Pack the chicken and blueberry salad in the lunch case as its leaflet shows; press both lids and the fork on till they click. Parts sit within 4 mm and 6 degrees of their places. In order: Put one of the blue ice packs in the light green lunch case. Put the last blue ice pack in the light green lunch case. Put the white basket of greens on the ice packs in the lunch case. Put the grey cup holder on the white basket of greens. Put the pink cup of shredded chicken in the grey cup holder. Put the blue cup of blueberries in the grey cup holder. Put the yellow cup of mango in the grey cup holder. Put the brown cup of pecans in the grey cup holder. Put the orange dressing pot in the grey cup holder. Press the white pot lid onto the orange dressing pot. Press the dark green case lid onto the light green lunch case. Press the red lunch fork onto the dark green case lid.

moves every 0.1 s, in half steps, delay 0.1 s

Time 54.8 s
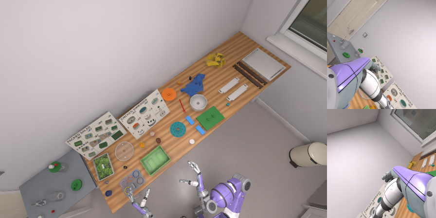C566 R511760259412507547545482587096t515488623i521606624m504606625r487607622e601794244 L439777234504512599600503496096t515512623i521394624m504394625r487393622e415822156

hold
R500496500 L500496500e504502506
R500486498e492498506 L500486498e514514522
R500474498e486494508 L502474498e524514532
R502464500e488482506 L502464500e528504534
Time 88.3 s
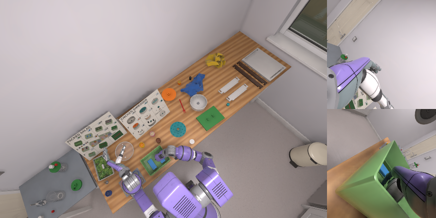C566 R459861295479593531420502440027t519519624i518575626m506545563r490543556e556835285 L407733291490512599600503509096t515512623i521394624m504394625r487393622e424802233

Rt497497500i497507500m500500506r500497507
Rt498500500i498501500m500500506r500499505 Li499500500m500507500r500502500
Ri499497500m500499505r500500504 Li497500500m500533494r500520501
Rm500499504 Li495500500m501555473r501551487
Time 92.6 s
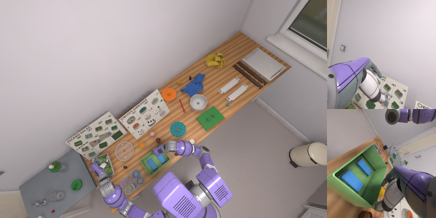C566 R461832306479589540416504446032t516514624i515579626m506544574r490540566e550827296 L373764283500556583594527481034t515487625i515420626m506457574r490460565e410809201

R551474588506504504500 L446564490470512518500
R551478586506504504500 L448562492472512518500
R555478586506504504500 L452564492470512516500
R557478584506504504500 L456562492470510516500
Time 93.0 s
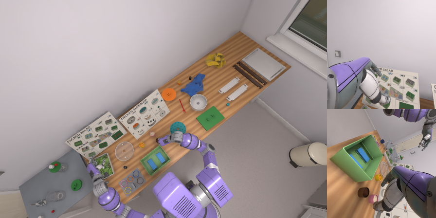C566 R471826325477587544414503449032t516514624i515579626m506544574r490540566e560822300 L362778280499573568588533466038t515490624i515416625m506457575r490460566e408807193

R557480582504502506500 L458562494472510516500
R559482585504502504500 L460564494470512516500
R557484582504504504500e526482508 L464562494470512516500
R557484584506504504500e520482508 L464564496470512518500
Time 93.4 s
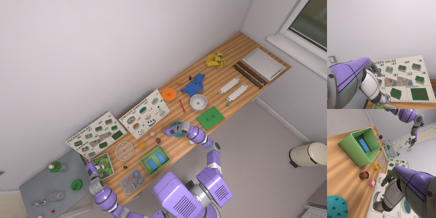C566 R484822343475584547413502451032t516514624i515579626m506544574r490540566e569817303 L353792278495586551581533451038t515490624i515416625m506457575r490460566e406805190

R553492578504502504500 L468564498472512518500
R549496576504504504500 L470564496470512518500
R537504560504504502500 L474566496470512516500
R528504542504502502500 L476564498472512516500
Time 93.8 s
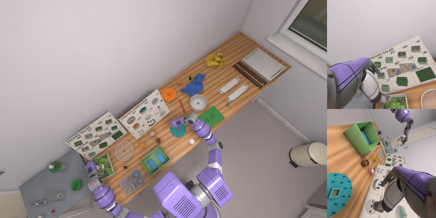C566 R495820361473582550412500453032t516514624i515579626m506544574r490540566e572813305 L345807276487594531571530437038t515490624i515416625m506457575r490460566e406803191

R514502522 L478564500472512516500
L482564500470512518500
R500502500 L484566500470512518500
L488568500470512516500
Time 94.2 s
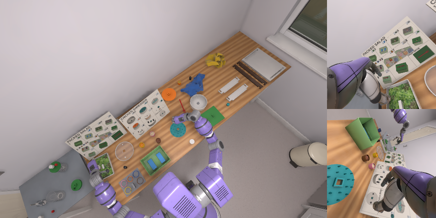C566 R499820367472581552412499453032t516514624i515579626m506544574r490540566e573812305 L340821275478597512561523425038t515490624i515416625m506457575r490460566e406803193

R500500500 L490566502472512516500
L492566502472512518500
L494566502472512518500
L496566502470512516500
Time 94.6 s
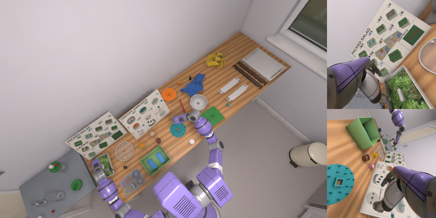C566 R499820367472581552412500453032t516514624i515579626m506544574r490540566e573812305 L337835275466594493552512415038t515490624i515416625m506457575r490460566e407804197

L498556502474510514500
L502544502482508512500
L502524500490504506500
hold
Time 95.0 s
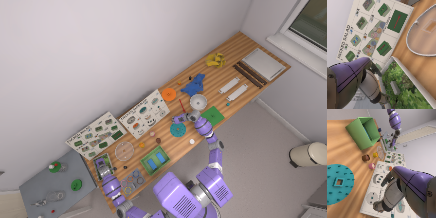C566 R499820367472581552411500453032t516514624i515579626m506544574r490540566e573812305 L336847274456587479545501410038t515490624i515416625m506457575r490460566e409806201

hold
hold
L498514498
L496530494
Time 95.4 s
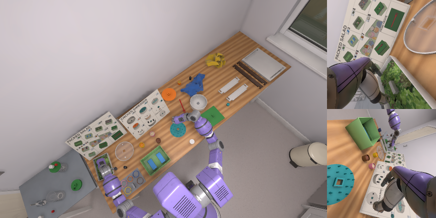C566 R499820367472581552412500453032t516514624i515579626m506544574r490540566e573812305 L336848274455587478544500410038t515490624i515416625m506457575r490460566e409807202

L496542494500498500500
L496542494
L496538496
L496528498
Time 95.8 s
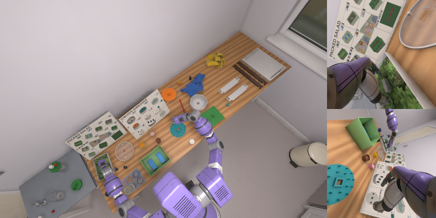C566 R499820367472581552412500453032t516514624i515579626m506544574r490540566e573812305 L335857273455587478545500411038t515490624i515416625m506457575r490460566e410809202

L498514498
L500504498
hold
hold
Lt500496500i500503500
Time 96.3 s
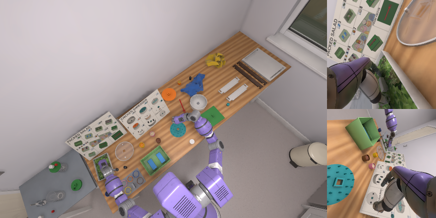C566 R499820367472581552412500453032t516514624i515579626m506544574r490540566e573812305 L335859273455587478545500411038t515490624i515416625m506457575r490460566e411809203

Lt500494500i500505500
hold
Lt500496500i500505500
Lt500497500i500505500
Lt500497500i500505500
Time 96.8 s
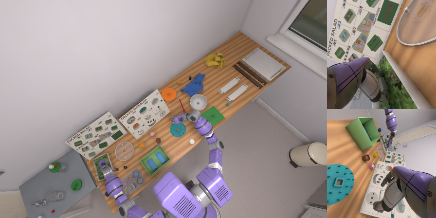C566 R499820367472581552412500453032t516514624i515579626m506544574r490540566e573812305 L335859273455587478545500411030t515484624i515422625m506457575r490460566e411809203

Lt500496500i500505500
Lt500496500i500505500
Lt500496500i500501500
Lt500499500
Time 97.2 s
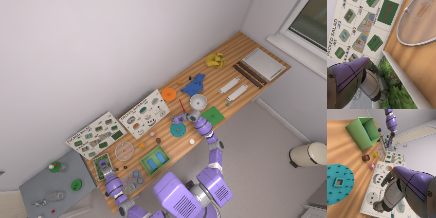C566 R499820367472581552412500453032t516514624i515579626m506544574r490540566e573812305 L335859273455587478545500411023t515480624i515427626m506457574r490460566e411809203

Lt500493499i500509499m500500499r500500499
Lt501485497i502517496m500500497r500500497
L500498500t502479495i503522494
L500484500500502500500m500500497r500500497
L504466500500506500500t502477494i502521494m500500497r500500497
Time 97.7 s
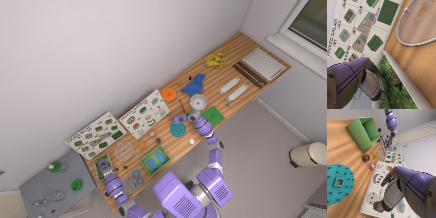C566 R499820367472581552412500453032t516514624i515579626m506544574r490540566e573812305 L335859273455587478545500410021t515479624i516429625m506457572r490460564e411809203

L516448500500514500500m500500497r500500497
L534438502500522500500m500500497r500500497
L558432504500528500500e482488444
L580436505500532500500m500500497r500499497
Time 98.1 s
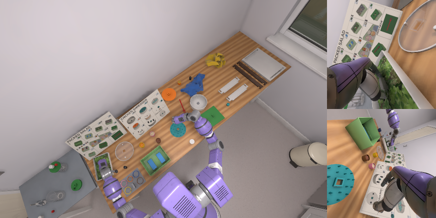C566 R499820367472581552412500453032t516514624i515579626m506544574r490540566e573812305 L340847273452586483534500406020t515478624i515429625m506457568r490460560e409808197

L594446505500534498500
L598454507500532498500t501478494m500500497r500499498
L600462507500532498500
L602470507498532498500m500499498r500499499
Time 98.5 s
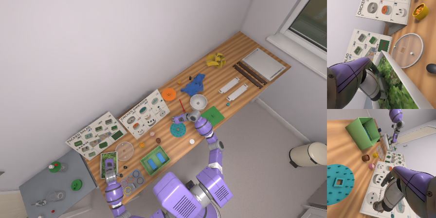C566 R499820367472581552412500453032t516514624i515579626m506544574r490540566e573812305 L360836275450586495510501401020t515478624i515429625m506457565r490459557e407807185

L606474507498534498500
L606478509500534498500
L606480509500534498500m500499499r500499499
L608484509500532498500
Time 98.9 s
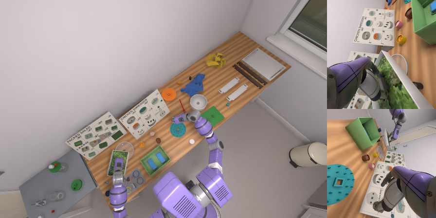C566 R499820367472581552412500453032t516514624i515579626m506544574r490540566e573812305 L382831277450586507486500401021t515478624i515429625m506456563r490458556e407806179

L608486509500532498500
L608488509500534500500
L606492509498534500500
L608494509498534498500
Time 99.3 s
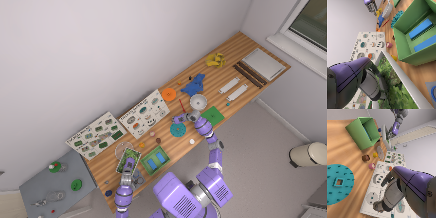C566 R499820367472581552412500453032t516514624i515579626m506544574r490540566e573812305 L405828279453586519462500407021t515478624i515429625m506455563r490457556e407807178

L606494509500532498500
L604498507500532498500
L604500507500532498500
L606502509500532500500
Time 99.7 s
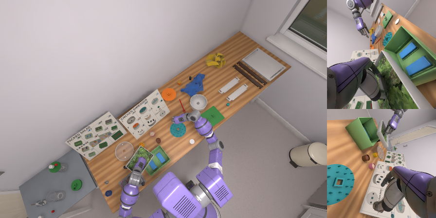C566 R499820367472581552412500453032t516514624i515579626m506544574r490540566e573812305 L427828281459587529441500419021t515478624i515429625m506455563r490457556e409810183

L600506509500532500500
L588506507500528498500
L572506505500524498500
L550506504500516500500
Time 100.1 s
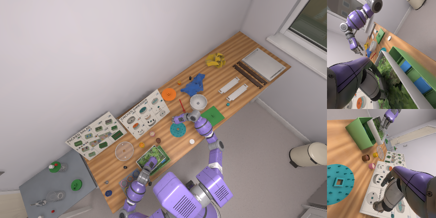C566 R499820367473581552411500453032t516514624i515579626m506544574r490540566e573812305 L448829283467587538425500434021t515478624i515429625m506455563r490457556e411814191

L528504502500508500500
hold
L500498500
L498498500500500498500
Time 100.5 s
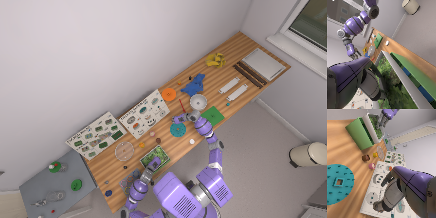C566 R499820367472581552412500453032t516514624i515579626m506544574r490540566e573812305 L453829284469587539422500438021t515478624i515429625m506455563r490457556e413815194

hold
L500500500
hold
L502502500
L502506498500502502500
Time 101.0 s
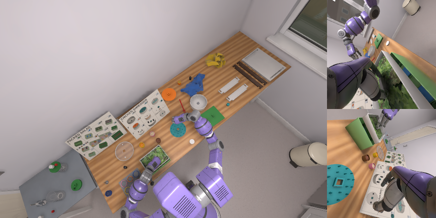C566 R499820367472581552412500453032t516514624i515579626m506544574r490540566e573812305 L453829284469587539422500438021t515478624i515429625m506455563r490457556e413815194

L502512498
L500518498
L500522500
L500526500
